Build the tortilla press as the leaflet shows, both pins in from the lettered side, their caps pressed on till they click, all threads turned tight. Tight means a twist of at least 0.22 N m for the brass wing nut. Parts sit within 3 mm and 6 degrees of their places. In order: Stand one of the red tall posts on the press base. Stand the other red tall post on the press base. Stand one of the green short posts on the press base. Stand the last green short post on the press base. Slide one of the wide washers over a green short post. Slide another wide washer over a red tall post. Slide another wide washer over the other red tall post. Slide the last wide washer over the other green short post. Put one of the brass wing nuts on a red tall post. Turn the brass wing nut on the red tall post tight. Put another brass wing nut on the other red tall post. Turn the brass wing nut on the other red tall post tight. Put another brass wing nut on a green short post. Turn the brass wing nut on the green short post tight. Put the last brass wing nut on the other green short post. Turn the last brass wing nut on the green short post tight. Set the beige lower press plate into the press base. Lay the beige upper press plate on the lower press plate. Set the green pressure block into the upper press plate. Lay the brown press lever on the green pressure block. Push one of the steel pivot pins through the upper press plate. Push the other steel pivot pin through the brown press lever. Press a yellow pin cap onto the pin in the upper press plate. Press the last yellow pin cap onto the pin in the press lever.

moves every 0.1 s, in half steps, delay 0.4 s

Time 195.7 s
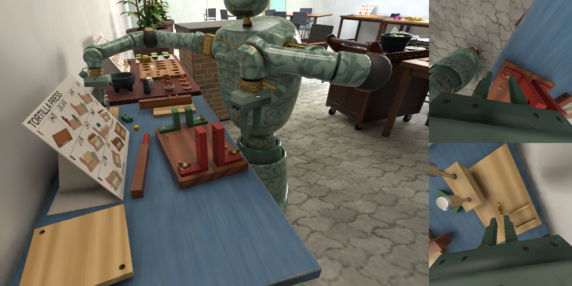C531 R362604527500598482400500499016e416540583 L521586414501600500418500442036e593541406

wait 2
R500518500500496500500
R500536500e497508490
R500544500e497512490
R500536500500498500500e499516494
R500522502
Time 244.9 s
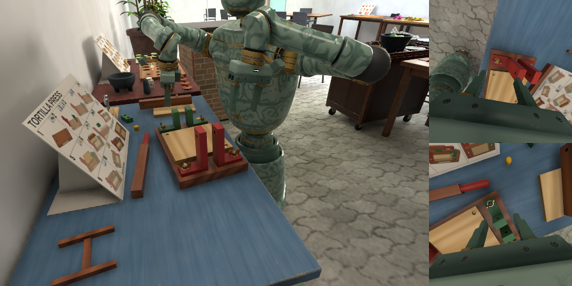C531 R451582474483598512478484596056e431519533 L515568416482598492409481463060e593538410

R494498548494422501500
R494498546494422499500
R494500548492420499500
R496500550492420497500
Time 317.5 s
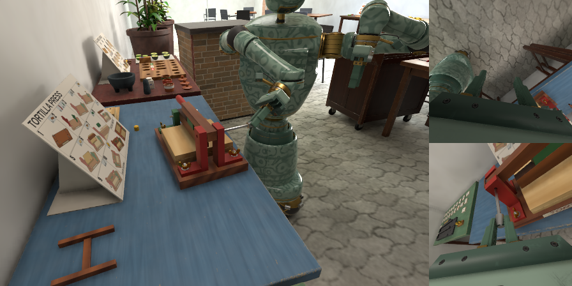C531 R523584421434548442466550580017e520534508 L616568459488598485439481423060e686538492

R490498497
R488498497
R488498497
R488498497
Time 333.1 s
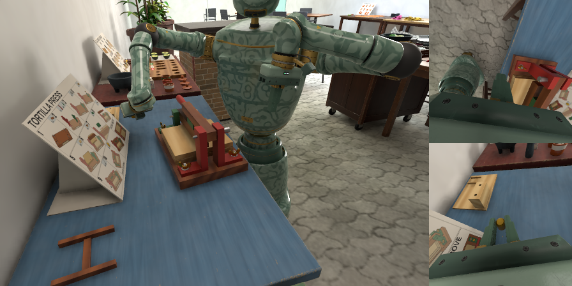C531 R411598487455560566581497558019e430527511 L536574426485599494406484471000e613538416

R547506468483454440500 L418530595497580494500
R549508472487456439500 L416530595495578494500
R548508474493456437500 L416532595494576496500
R550504474497454436500 L416530595496568498500e368540561
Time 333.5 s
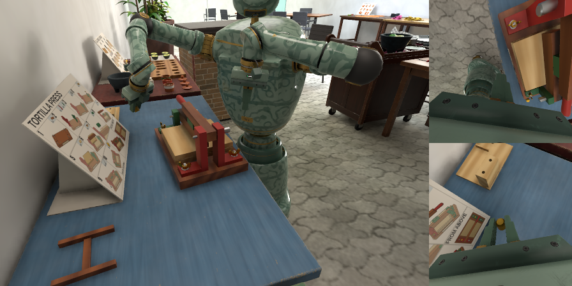C531 R417592481465586538555487582019e423521527 L519581447491600502404491526000e586540411

R552502474503454436500 L420530592496558498500e382544570
R556502475509456439500 L431532578496542500500
R558502475511458443500 L447534560498528500500
R554510478510466455500 L471534534500514502500
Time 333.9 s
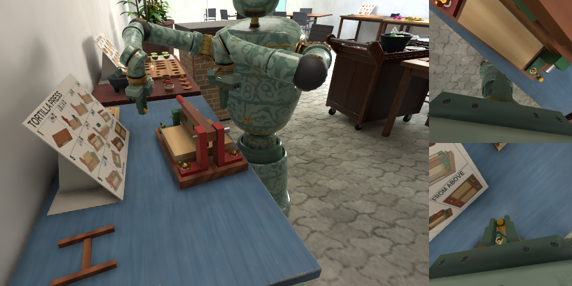C531 R427593475495597523518478596019e419527533 L501587467499600502432498574000e556544418

R546520484509476471500 L489530511
R535520495505488484500
R526514504 L500504500
R513506507 L500500502
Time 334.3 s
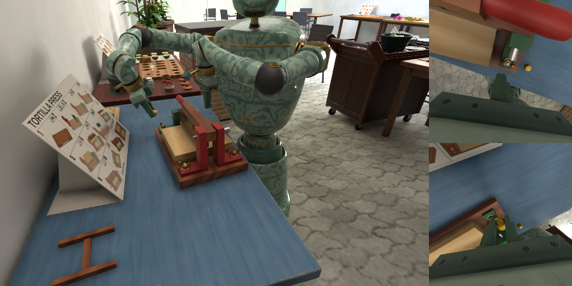C531 R438593470529590532475475594019e421532523 L487594483502600500460501592000e536552432

hold
hold
hold
hold
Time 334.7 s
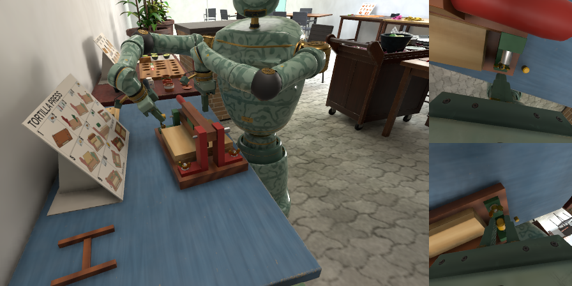C531 R446597468538584540461475589019e424536517 L485598485501600500462500592000e534556433

hold
hold
L500498498
R504500502 L494498496498502498500
R506502502502498502500 L490498495
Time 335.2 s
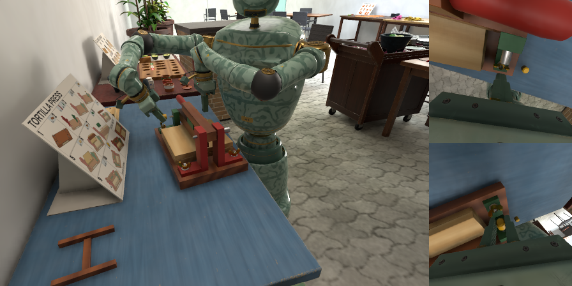C531 R446597468538584539462475589019e423536518 L485598485501600500461500592000e534556433

R506502504 L490498497
R508498505500500500500 L490498497
R508498505 L490498495
R508498505 L490500497
R510500503 L490500497
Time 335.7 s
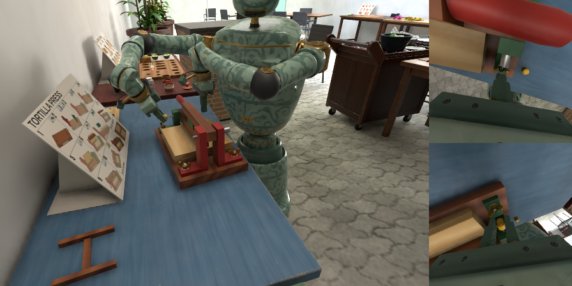C531 R447598469537584540461475589019e423536517 L484598484502600499462501593000e534556434

R510498503 L490500495
R510498505 L490498495
R508498505
R510500505
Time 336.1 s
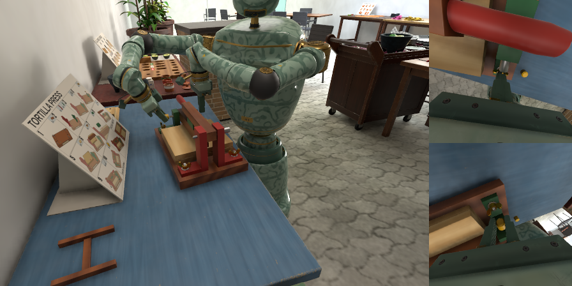C531 R448598469537584540461475589019e423536518 L482598483502600499462501593000e533556434

R510500505
R510498505
R506498502
L500500502498500500500
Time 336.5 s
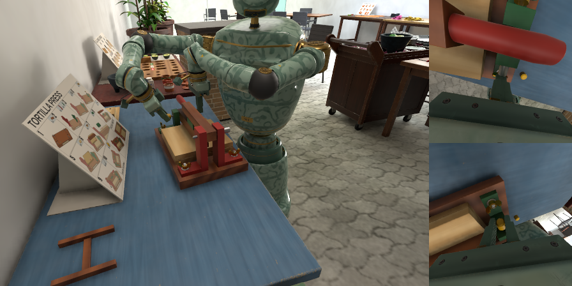C531 R450598470537584540461475589019e423536519 L480598482502600499462501593000e533556435

hold
hold
R504500502 L498498498
R506500502 L494498498
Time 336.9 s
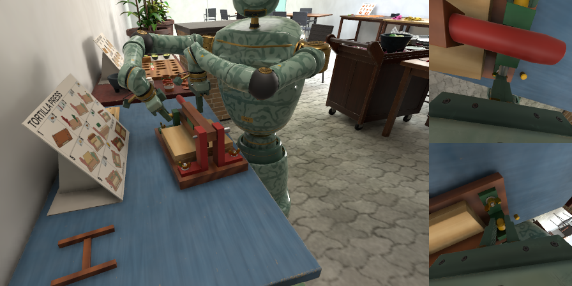C531 R451598471537584540461475589019e422536519 L480598482502600499462501593000e533556435

R508498505 L492498497
L490498495
R510498505
R514498505 L488498495
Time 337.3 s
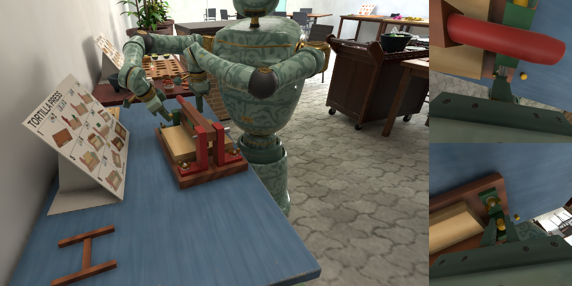C531 R451598471537584540462475589019e422536519 L480598482502600499462502593000e532556435

L487500493
R513500507
R513500507
hold
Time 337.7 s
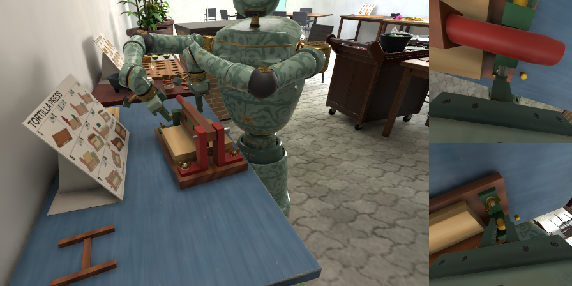C531 R451598471536585539462475589019e422536519 L480598482503600499463502593000e532556435

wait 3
R510500505 L490498495
R504500502 L496498496
R502500502 L500498498
R498500500 L504498500
L508500505
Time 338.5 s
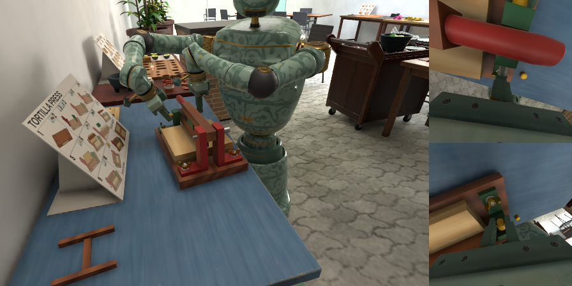C531 R452598471536585539462475589019e422536520 L480598483504600499463502593000e532555436

R496498500 L512500505
L512500505
L510498505
L506498504
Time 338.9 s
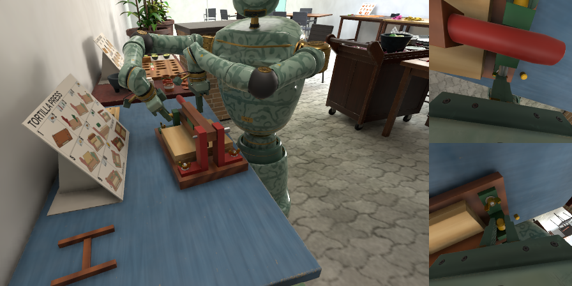C531 R452598471537584540462475589019e422537519 L480598482502600498462502593000e532555435

R496498498
hold
L500500500
hold
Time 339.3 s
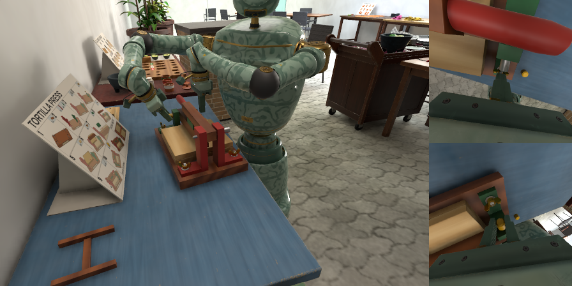C531 R452598471537584540462475589019e422537519 L482598483502600498462502593000e533555434

hold
hold
R500500500500500500500
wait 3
R500498500500500500517
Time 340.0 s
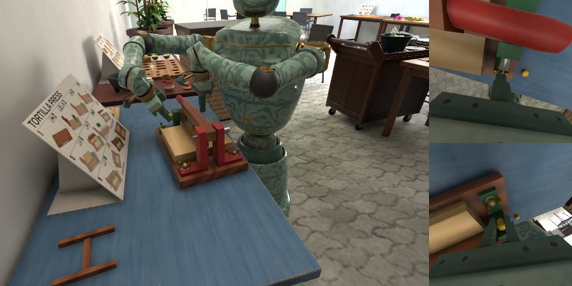C531 R452598471537584540461475589019e422537519 L483598483502600498462502593000e533555434

hold
hold
hold
hold
hold
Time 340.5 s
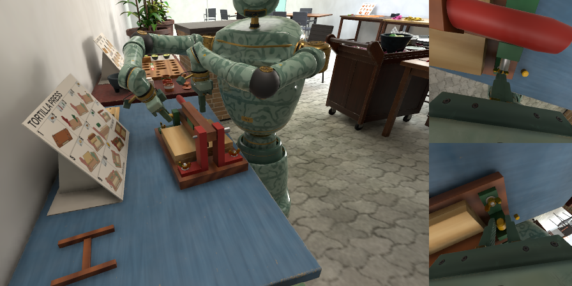C531 R451598471537584540461475589035e422537519 L483598483502600498462502593000e533555434

hold
hold
R502498502500500502500
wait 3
R496488496 L506488502
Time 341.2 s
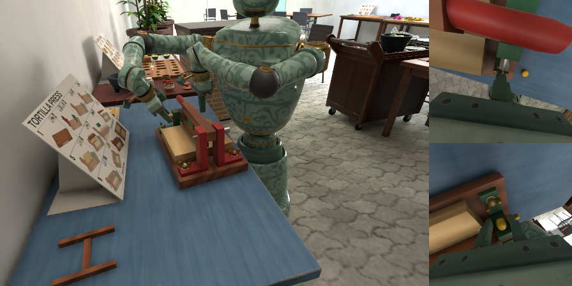C531 R452598471537584540461475589036e422537519 L483598483502600498462502593000e533555434

R491474491500498502500 L514478501
R482458498498492506500 L531472485
R471452512495480510500 L549472462
R457468536489458517500 L568478435
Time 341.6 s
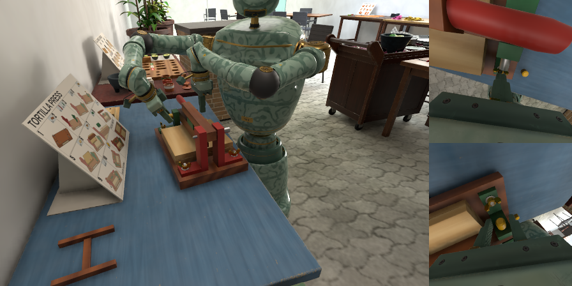C531 R452598471537584540461474589036e422536519 L483598483502600498462502593000e533555434

R445488558484438527497 L581484419
R442500563478430528500 L588490409e608504437
R447500556474428526500 L590490407e617508444
R452500548470426524500 L590492405e624508452
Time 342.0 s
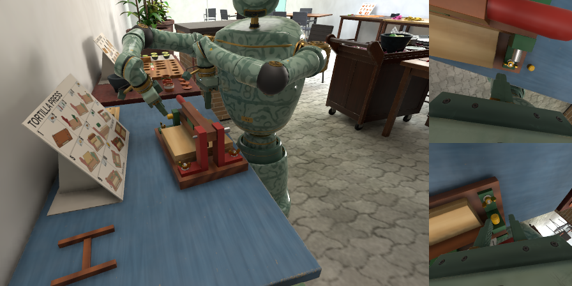C531 R446590472528587541454475585036e424531519 L490592478501600498462502593000e538550429

R456498542466426519500 L590494405500500498500e625508464
R465498539465426513500 L590494405
R473498538463428507500 L590492405
R483498539464428501500 L592492405500500498500
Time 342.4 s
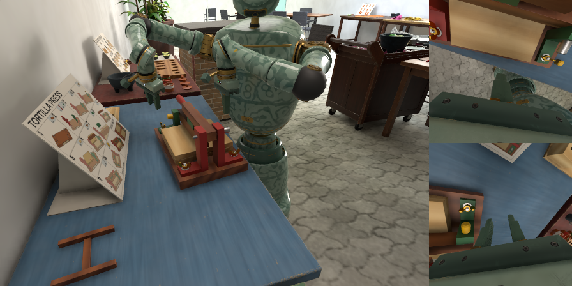C531 R435590484492595530422476558033e420522533 L508590459501600499462501593000e560551416

R499498540462428497500 L592492405
R519498536462430493500 L590492405
R538496529465430487500 L586490407
R552498520467428481500 L577490418
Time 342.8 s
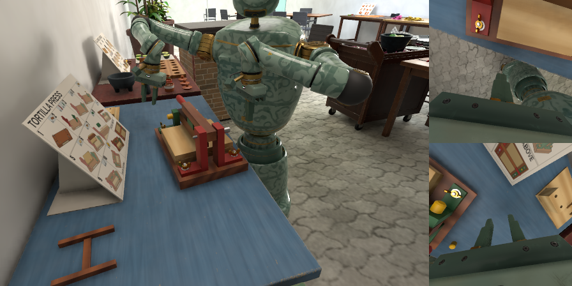C531 R428590492478597494404479516033e415524558 L526589439500600499462501593000e587552411

R561498511470428477500 L564492433
R568498506472428474500 L544494452
R572496502476428470500 L527498470
R576494502481428464500 L511498485
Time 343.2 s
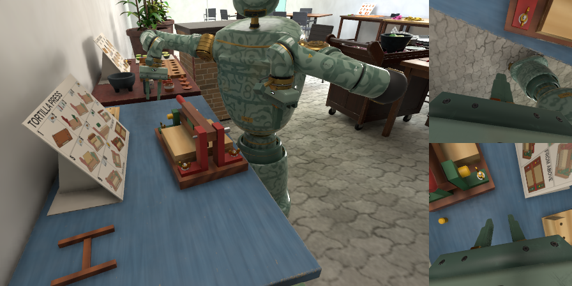C531 R433589498496592461406483470033e417541587 L545587420500600500462500593000e612554414

R578494503483426462500 L504500494
R580494507487428461500
R583500511493428459500
R583520513499426460500
